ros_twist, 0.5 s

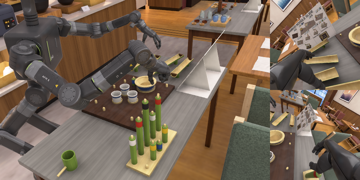R 619 -238 254, -8 19 -98, 90 43 1, 32, tips 15 23 124, 23 70 126, 6 70 125, -10 40 67, -22 39 59. L 610 353 174, 0 0 -100, -93 35 0, 96, tips 15 12 123, 21 -106 124, 4 -106 125, -13 -107 122, -28 -104 102. Base. Camera 566 -1156 801, -5 84 -54, 100 1 -6

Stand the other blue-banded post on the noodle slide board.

right_twist: {linear: {x: 0.033, y: -0.257, z: -0.053}, angular: {x: 0.13, y: 0.07, z: -0.33}}
right_gripper: {position: 0.032}
right_thumb: {thumb_x: 0.000, thumb_y: 0.000, thumb_z: 0.000}
right_index: {index_x: 0.000, index_y: 0.000, index_z: 0.000}
right_middle: {middle_x: 0.000, middle_y: 0.000, middle_z: 0.000}
right_ring: {ring_x: 0.000, ring_y: 0.000, ring_z: 0.000}
right_little: {little_x: 0.000, little_y: 0.000, little_z: 0.000}
left_twist: {linear: {x: 0.000, y: -0.001, z: 0.001}, angular: {x: 0.00, y: 0.00, z: 0.00}}
left_gripper: {position: 0.096}
left_thumb: {thumb_x: 0.000, thumb_y: 0.000, thumb_z: 0.000}
left_index: {index_x: 0.000, index_y: 0.000, index_z: 0.000}
left_middle: {middle_x: 0.000, middle_y: 0.000, middle_z: 0.000}
left_ring: {ring_x: 0.000, ring_y: 0.000, ring_z: 0.000}
left_little: {little_x: 0.000, little_y: 0.000, little_z: 0.000}
cmd_vel: {linear: {x: 0.000, y: 0.000}, angular: {z: 0.000}}
